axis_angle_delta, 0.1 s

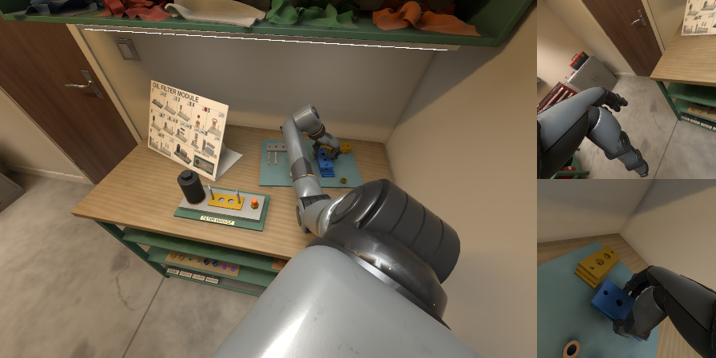R 357 -691 56, 1 0 -100, -70 -71 -1, 48, tips 16 15 123, 27 79 125, 6 79 124, -13 41 59. L 542 271 254, 0 0 -100, -100 0 0, 96, tips 17 13 122, 29 -106 123, 6 -107 125, -18 -107 121. Base. Head -48 48. Camera 103 -60 623, 45 -50 -74, -74 -67 0

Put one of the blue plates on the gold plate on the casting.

right position: 1.1 3.3 2.8; rotation: 0.00 0.00 1.00 7.2; gripper: 3.4; thumb: 0.2 2.3 -0.5; index: -0.1 -1.2 -0.2; middle: 0.0 -1.2 -0.3; ring: 0.0 0.1 -0.2
left position: 0.0 0.1 0.0
base: 0.0 0.0 0.0
